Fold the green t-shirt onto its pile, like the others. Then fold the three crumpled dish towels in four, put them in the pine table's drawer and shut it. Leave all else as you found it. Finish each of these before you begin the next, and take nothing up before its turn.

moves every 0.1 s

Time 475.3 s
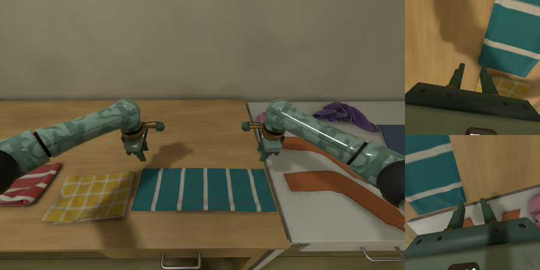C545 R555634355500599510500490599036e595574289 L445634355499599511499511401036e402567292 E500545

B501533501
B501543501
B501549501
B501551500
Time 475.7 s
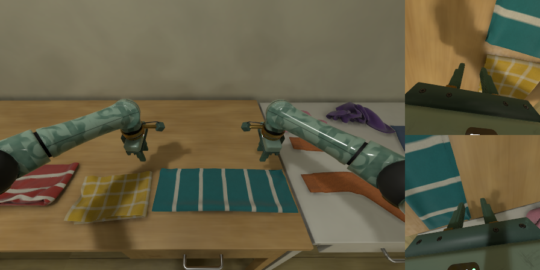C545 R556634355500599510500490599036e598574289 L446634355499599511499511401036e405567292 E500545

B501548500
B501541501
B501531501
B501517500
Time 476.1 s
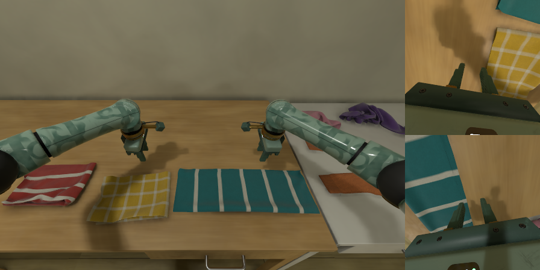C545 R556634355501599510500490599036e597574289 L446634355500599511499511401036e404567292 E500545

L503499500500500500500
hold
L501499499
hold
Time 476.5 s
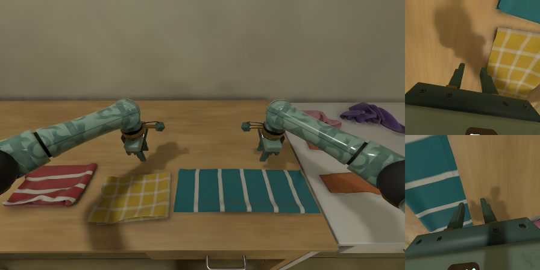C545 R556634355500599510500490599036e595574289 L446634355500599511499511401036e402567292 E500545

hold
hold
R499499499500501500503 L500499499
R488497496499507500500 L495495494500496500500
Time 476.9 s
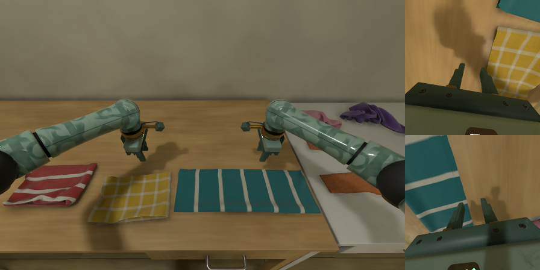C545 R555634354501599510502490599039e595574289 L445634355500599511500511401036e402567292 E500545

R476494493497514500500 L489491488499493500500
R470493491496517501500 L487489485499492500500
R470494490497518501500 L487489485499491500500
R471496490497518501500 L487490486498491500500
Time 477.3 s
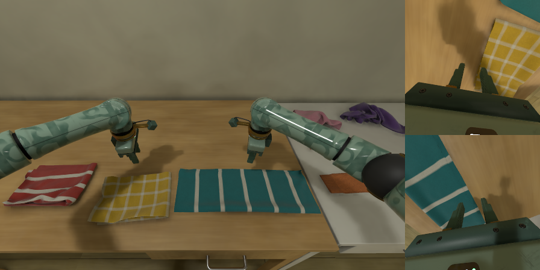C545 R543632351502600505527494596039e590573292 L440629349498600510513510401036e395565289 E500545

R471496491497518501504 L487490486498491500500
R470497491497518501500 L488489486498491499500
R470496491498517501503 L488489485499491499500
R471497491498517501500 L487489485499492500500
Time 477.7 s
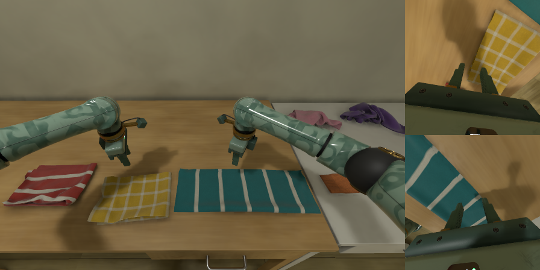C545 R530630347501600501551498586044e582573295 L435625343498600508526508404036e389562285 E500545

R471498491499518501500 L487489486498492500503
R471499491499518501500 L488489486498491499500
R471499491499517501500 L488490486499491499500
R471499492500517501503 L487490486499491500500
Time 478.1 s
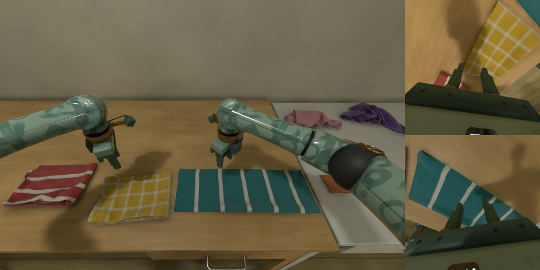C545 R518630344500600500572500570047e575572298 L429621337498600506538506408039e383558280 E500545

R471500492501518501500 L488489485498491500500
R471501491500518500500 L488489485498492499500
R471502491500517500500 L487490485499492499500
R471503492500517500500 L487490486499491500500
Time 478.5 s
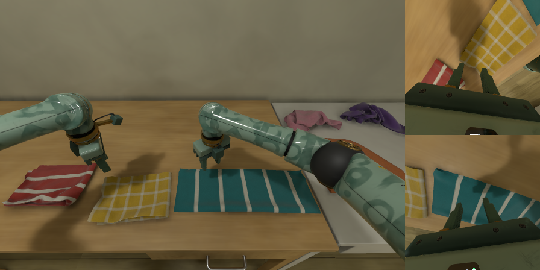C545 R507631341500600500586500551047e566572299 L424617332498600504548504412039e377555275 E500545

R471504491500517500500 L488489486498491500500
R471504491500517500503 L488489486498491499500
R471505492501517500500 L488490485499491499500
R471506492501518500500 L488490485499491499500
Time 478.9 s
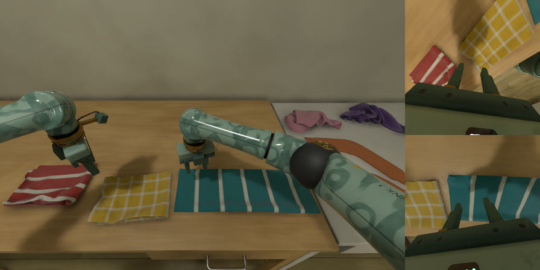C545 R493633337501600500597499524050e555572299 L418612325499600502561502421039e373552269 E500545

R472506491500518500500 L488489486499492499500
R472507491500517500500 L487489486499492499500
R474507492500516499500 L488490487499492499500
R483504494501510500500 L493494492499495500500
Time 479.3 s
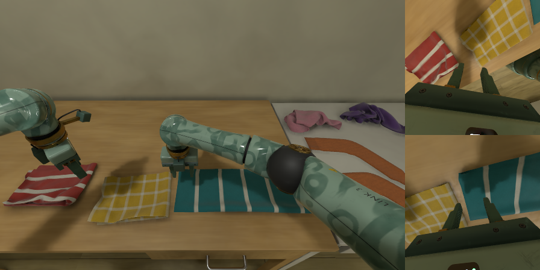C545 R482636334502600499600498500050e543573297 L413608320500600501570500428039e369549263 E500545

L498497497
R501499500500500500500 L501499499
R501499501
hold
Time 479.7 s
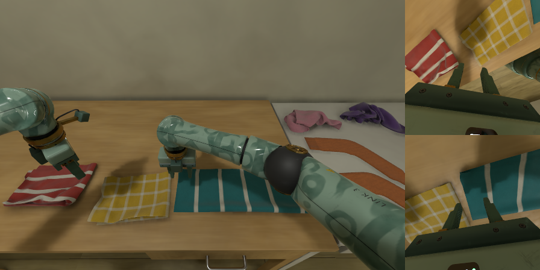C545 R481636334502600500600498499050e542573297 L413608320500600500570500428039e368548262 E500545

hold
R501511500
R503522501
R502524500
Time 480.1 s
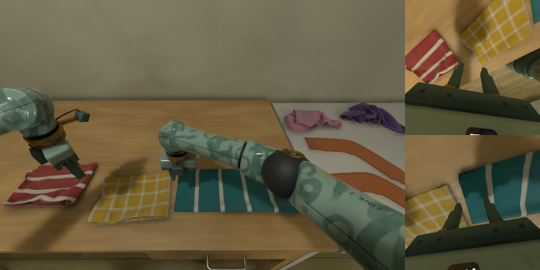C545 R482642334502600499600498499050e541574296 L413608320500600500570500428039e368548262 E500545

R501520500
R501517500
R501515500
R500512500
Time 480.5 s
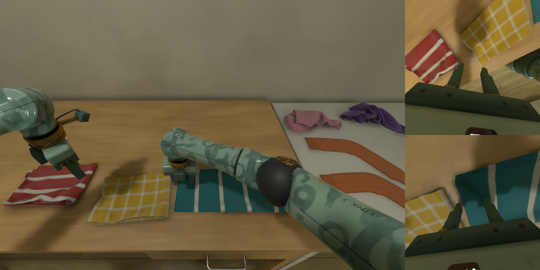C545 R482650334502600500600498499050e538577293 L413608320500600500570500428039e368548262 E500545

R500511499
R500509499
R500506500
hold
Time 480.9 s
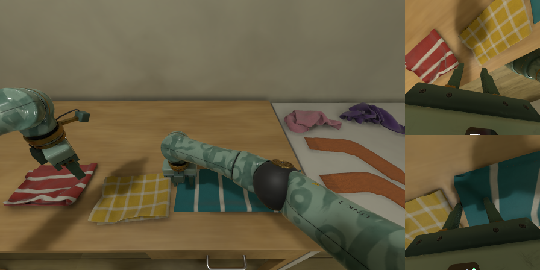C545 R481652335502600500600498499050e536578293 L413608320500600500570500428039e368548263 E500545

hold
hold
hold
R502505500500500501493
R504505500500500500486
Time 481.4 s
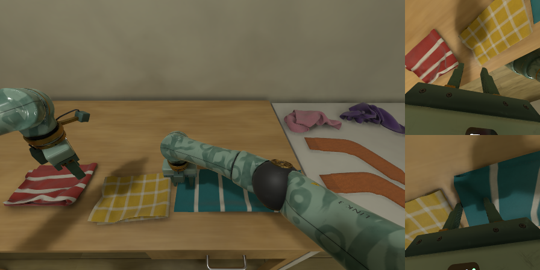C545 R482652335503600500600497499043e536578293 L413608320500600500570500428039e368548262 E500545

R505505499
R505505499500500500493
R506505499
R505505499500500500493
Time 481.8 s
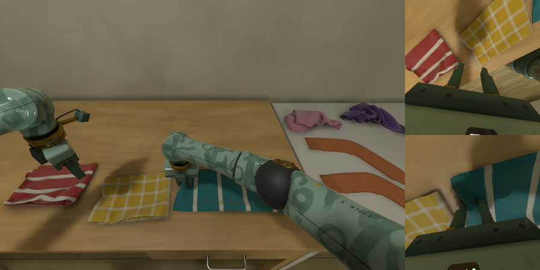C545 R483652335504600500600496499028e538579293 L413608320500600500570500428039e369548262 E500545

R507505499
R506505499499500499493
R507505499
R506505499500500499494
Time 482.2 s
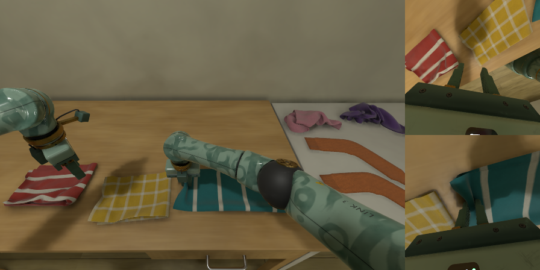C545 R485652334505600500600495500015e539579293 L413608320500600500570500428039e368548262 E500545

R507505499500501498500
R507505500500501497494
R508505500500500497494
R508505500
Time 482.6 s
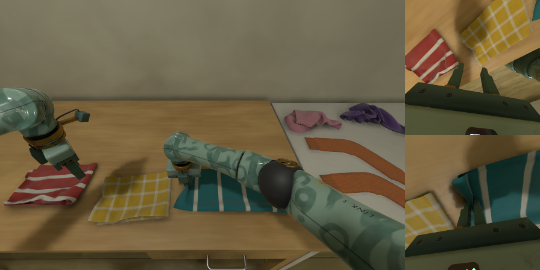C545 R486652334507600500600493499009e539579293 L413608320500600500570500428039e369548262 E500545

hold
hold
hold
R505496500499500502500
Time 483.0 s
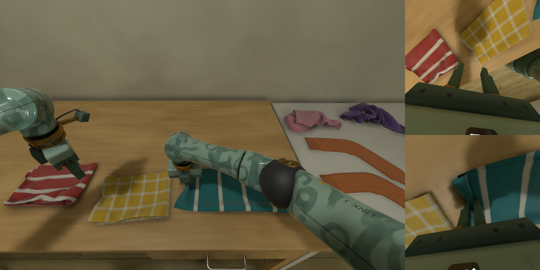C545 R487652334508600500600492500009e540579293 L413608320500600500570500428039e369548262 E500545

R506486500500500504500
R506477500500500505500
R507474499500500505500e526491509
R509473500500500506500
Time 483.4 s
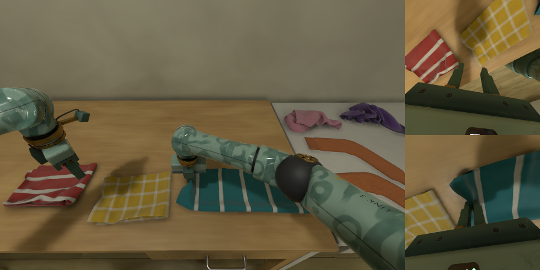C545 R490644334501600500600499500008e550577296 L413608320500600500570500428039e368548262 E500545

R511472500500501506500 L500500500
R514472500499501506500
R517470500499500506500
R520469500499500506500
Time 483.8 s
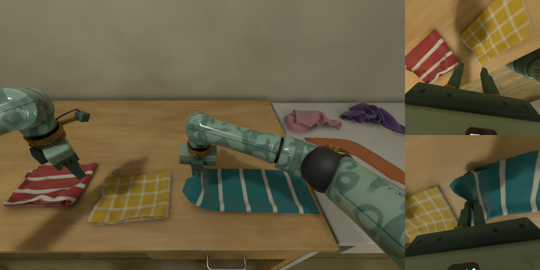C545 R495632334492600501600508499008e563574298 L413608320500600500570500428039e368548262 E500545

R520471500500500506500
R513481500500500504500
hold
R501499500
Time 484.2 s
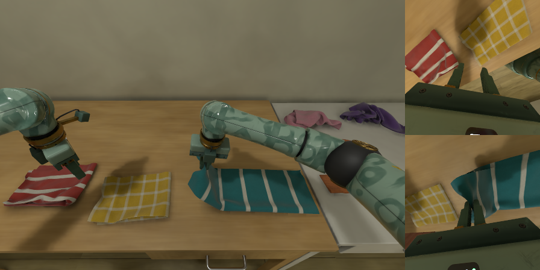C545 R501624334486599501599514499008e572571299 L413608320500600500570500428039e368548262 E500545

hold
hold
hold
hold
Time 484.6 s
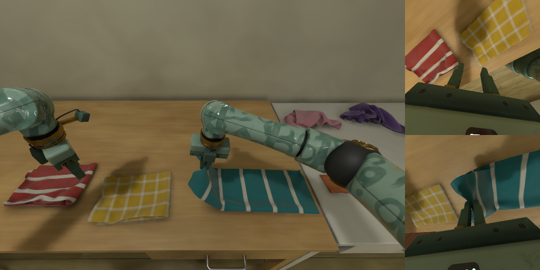C545 R501624334486599500599514499008e572571299 L413608320500600500570500428039e368548262 E500545

hold
R514485500500500503500
R530471500500500505500
R539467500500500506500
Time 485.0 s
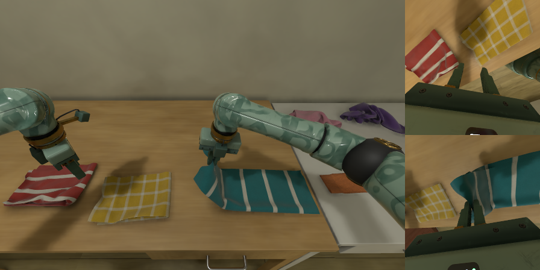C545 R509617334482598501598518499008e580569298 L413608320500600500570500428039e368548262 E500545

R539472499500500507500
R537479499499500507500
R537486499499500506500
R537490500500500505500
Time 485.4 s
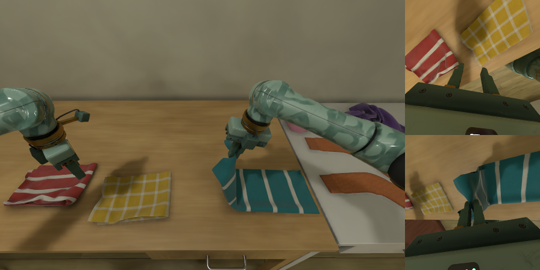C545 R525609334472596501596528499008e596566292 L413608320500600500570500428039e369548262 E500545

R537491500500499505500
R537493499500499506500
R537495499500500506500
R538498499499500506500
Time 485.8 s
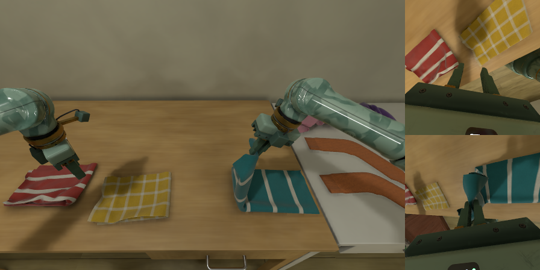C545 R540606334464593501593536500008e609565283 L413608320500600500570500428039e368548262 E500545

R540502500499500506500e523504475
R543509500500500507500
R545515499500500507500
R545520499500500508500
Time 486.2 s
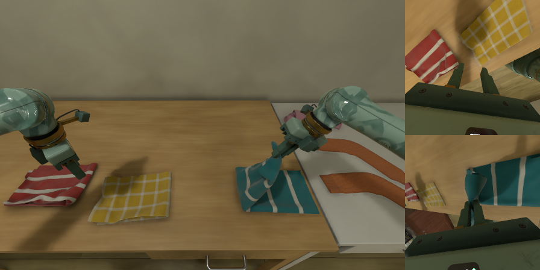C545 R559611334454589500589546500008e619567272 L413608320500600500570500428039e368548262 E500545

R543523499500500508500
R537523499500500507500
R530521499500500506500
R524520499500500506500
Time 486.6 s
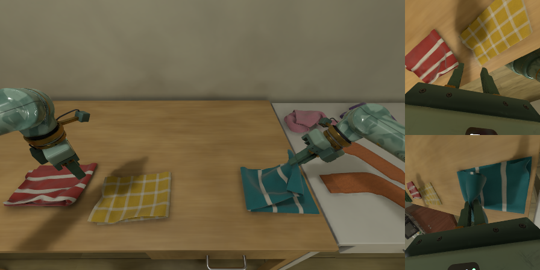C545 R573620333444583500583556500008e623569264 L413608320500600500570500428039e368548262 E500545

R519519499500501506500
R516519499500501505500
R514518500500500504500
R510518500500500504500
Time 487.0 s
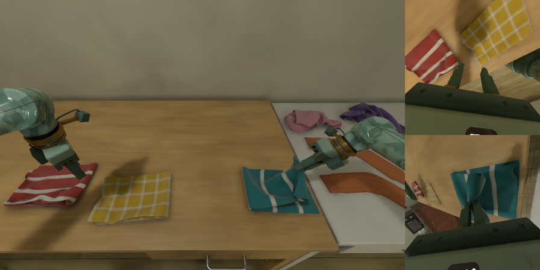C545 R580628334438578500578562499008e622572262 L413608320500600500570500428039e368548262 E500545

R506516499500500504500
R503510499
hold
hold
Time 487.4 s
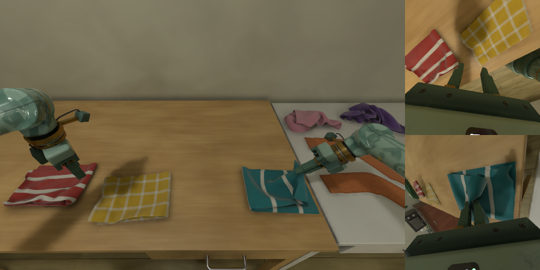C545 R581632333436577500577564499007e621575262 L413608320500600500570500428039e368548262 E500545

hold
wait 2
R500501500
R503508500500500498500
R506517499500500496500
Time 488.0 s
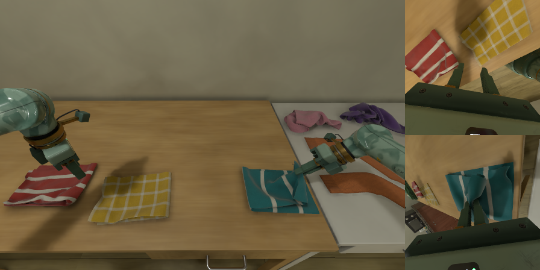C545 R582634333437578500578563499008e621575263 L413608320500600500570500428039e368548262 E500545

R507521499500500494500
R507522500501500494500
R507521500501500494500
R508520499500500495500
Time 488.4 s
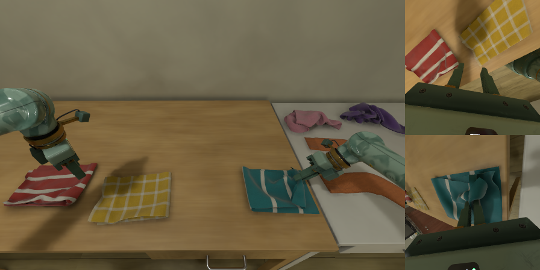C545 R585644333444583501583556500008e619578263 L413608320500600500570500428039e368548262 E500545

R505512499500500497500
R502504499500500498500
R500500500
hold
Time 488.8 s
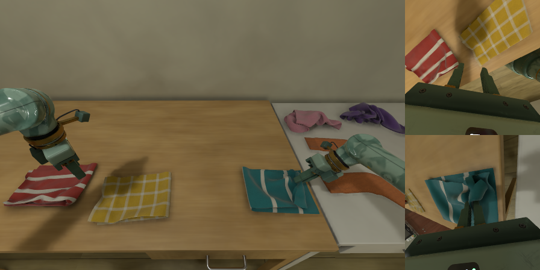C545 R586646333446584500584554499008e618579264 L413608320500600500570500428039e368548262 E500545

hold
R502500500500500494503
R503500500500500489512
R504500500500500487500
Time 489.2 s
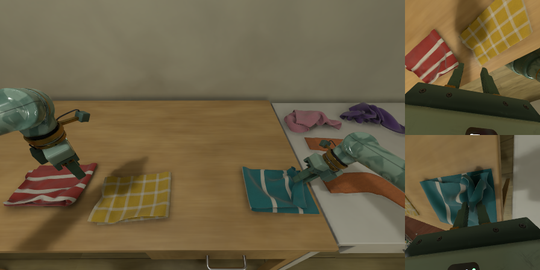C545 R586646333455589500589545499020e618578264 L413608320500600500570500428039e368548262 E500545

R505500500500500486504
R506500500500500487500
R507500500500500487500
R508501499500500487500
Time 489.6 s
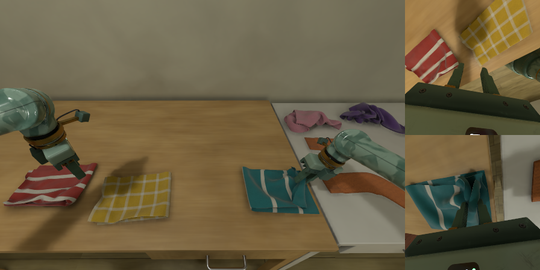C545 R589647333473596500596527499024e619576265 L413608320500600500570500428039e368548262 E500545

R510501499500500487500
R513502500500500487500
R515502500500500486503
R514502499500500487500
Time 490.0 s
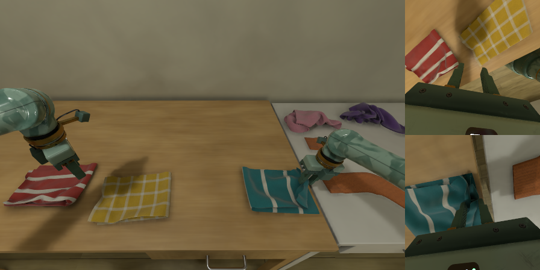C545 R595648333493600500600507499027e619575266 L413608320500600500570500428039e368548262 E500545

R514501500500500489497
R511501500500500492500
R508500499500500494503
R504496499
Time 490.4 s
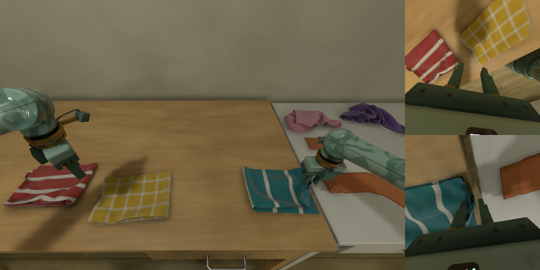C545 R599648333503600500600497499027e619574266 L413608320500600500570500428039e368548262 E500545

R502489499
R499480500
R498472500500500500503
R498465500
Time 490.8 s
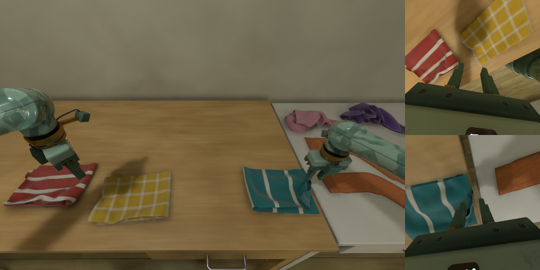C545 R599639333504600500600496499030e621571266 L413608320500600500570500428039e368548262 E500545

R498464500
R499477500
hold
R500499499
hold
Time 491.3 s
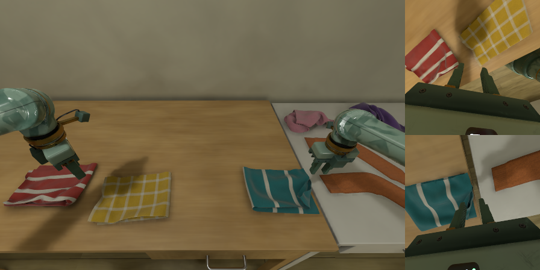C545 R598631333504600500600496499030e623567266 L413608320500600500570500428039e368548262 E500545

hold
R484500494500507503489
R468502488500514506480
R461504485501517507500
